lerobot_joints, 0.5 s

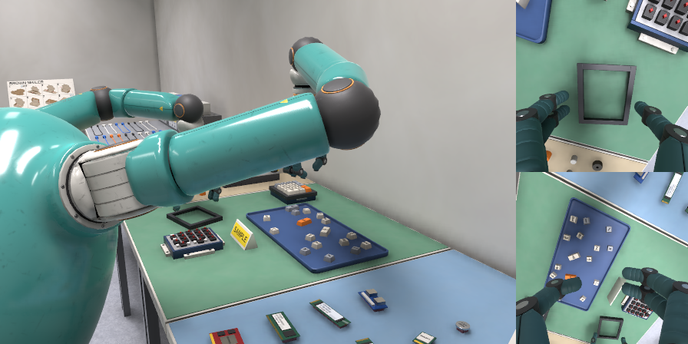R joints 124 85 -69 105 109 -102 -132, 488 -273 172, 0 0 -100, -100 -6 0, 51, tips 0 -35 132, 12 33 133, -12 33 133. L joints 121 54 -76 110 -81 88 -105, 459 61 53, 0 -1 -100, -99 14 0, 93, tips 0 56 146, 12 -55 146, -12 -55 147. Torso joints 340. Base. Camera -238 -799 417, 71 65 -26, 67 -74 -3
{"right_j1.pos": 123.8, "right_j2.pos": 84.7, "right_j3.pos": -69.0, "right_j4.pos": 104.7, "right_j5.pos": 109.1, "right_j6.pos": -102.4, "right_j7.pos": -132.0, "right_grip.pos": 40, "right_thumb_x.pos": 0.0, "right_thumb_y.pos": -34.9, "right_thumb_z.pos": 131.8, "right_index_x.pos": 11.5, "right_index_y.pos": 33.3, "right_index_z.pos": 132.7, "right_middle_x.pos": -11.5, "right_middle_y.pos": 33.1, "right_middle_z.pos": 132.8, "left_j1.pos": 120.9, "left_j2.pos": 54.4, "left_j3.pos": -76.3, "left_j4.pos": 110.4, "left_j5.pos": -81.5, "left_j6.pos": 88.0, "left_j7.pos": -105.2, "left_grip.pos": 74, "left_thumb_x.pos": 0.0, "left_thumb_y.pos": 55.8, "left_thumb_z.pos": 145.6, "left_index_x.pos": 11.5, "left_index_y.pos": -54.6, "left_index_z.pos": 146.5, "left_middle_x.pos": -11.5, "left_middle_y.pos": -54.6, "left_middle_z.pos": 146.7, "t1.pos": 340.3, "forward.pos": 0.0, "left.pos": 0.0, "turn_left.pos": 0.0}

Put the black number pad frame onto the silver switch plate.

{"right_j1.pos": 123.8, "right_j2.pos": 84.7, "right_j3.pos": -69.0, "right_j4.pos": 104.7, "right_j5.pos": 109.1, "right_j6.pos": -102.4, "right_j7.pos": -132.0, "right_grip.pos": 40, "right_thumb_x.pos": 0.0, "right_thumb_y.pos": -34.8, "right_thumb_z.pos": 131.8, "right_index_x.pos": 11.5, "right_index_y.pos": 33.6, "right_index_z.pos": 132.8, "right_middle_x.pos": -11.5, "right_middle_y.pos": 33.4, "right_middle_z.pos": 132.9, "left_j1.pos": 118.4, "left_j2.pos": 54.5, "left_j3.pos": -77.4, "left_j4.pos": 112.1, "left_j5.pos": -84.2, "left_j6.pos": 86.1, "left_j7.pos": -104.3, "left_grip.pos": 69, "left_thumb_x.pos": 0.0, "left_thumb_y.pos": 55.0, "left_thumb_z.pos": 145.6, "left_index_x.pos": 11.5, "left_index_y.pos": -50.6, "left_index_z.pos": 146.5, "left_middle_x.pos": -11.5, "left_middle_y.pos": -50.6, "left_middle_z.pos": 146.7, "t1.pos": 340.3, "forward.pos": 0.1, "left.pos": 0.0, "turn_left.pos": 0.0}
